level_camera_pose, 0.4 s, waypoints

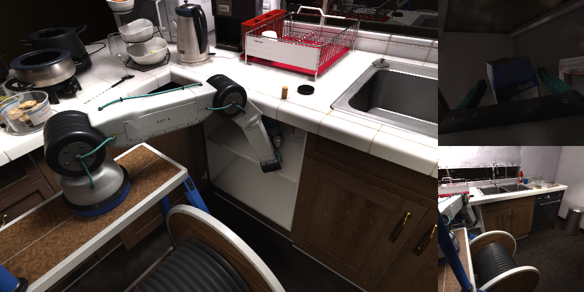R 167 743 1060, 1 -18 98, 100 0 -1, 110. Camera 1410, -4 63 78, 100 7 0
R542686515501482598600500499110

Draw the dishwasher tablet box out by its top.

R541686518499482598600500501110
